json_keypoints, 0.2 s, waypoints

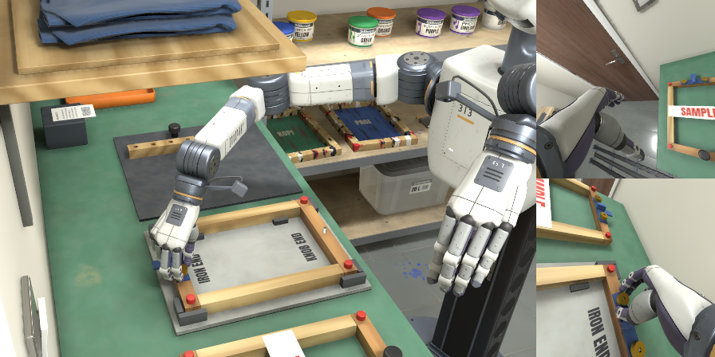R 697 -261 64, -1 0 -100, 90 44 -1, 29, tips 15 25 125, 24 68 125, 7 69 126, -10 41 64, -22 40 58. L 611 255 412, 0 0 -100, -97 -24 0, 96, tips 15 12 123, 21 -106 124, 4 -106 125, -13 -107 122, -28 -104 102. Base. Camera 1209 550 924, -56 -62 -56, -76 65 5
{"right": {"points": [697.9, -261.2, 183.7, 674.6, -272.0, 63.9, 718.7, -250.7, 63.5], "thumb": [14.8, 24.6, 124.9], "index": [24.3, 68.3, 125.5], "middle": [6.6, 68.8, 125.8], "ring": [-9.7, 40.9, 63.9], "little": [-22.1, 40.1, 58.2]}, "left": {"points": [610.7, 254.8, 531.8, 554.6, 240.8, 411.7, 667.4, 268.2, 411.9], "thumb": [15.1, 12.0, 123.1], "index": [21.1, -105.7, 124.2], "middle": [4.0, -106.2, 125.3], "ring": [-12.5, -106.9, 121.5], "little": [-28.1, -104.4, 102.2]}, "base": [0.0, 0.0, 0.000]}

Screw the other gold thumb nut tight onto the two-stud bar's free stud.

{"right": {"points": [697.8, -260.8, 183.7, 683.0, -276.0, 63.9, 710.4, -246.8, 63.5], "thumb": [14.8, 31.6, 124.9], "index": [23.3, 63.3, 125.5], "middle": [6.6, 62.8, 125.8], "ring": [-9.7, 39.9, 65.8], "little": [-21.1, 39.1, 59.2]}, "left": {"points": [611.3, 254.9, 531.6, 555.1, 240.9, 411.5, 667.8, 268.4, 411.7]}, "base": [0.0, -0.1, 0.000]}
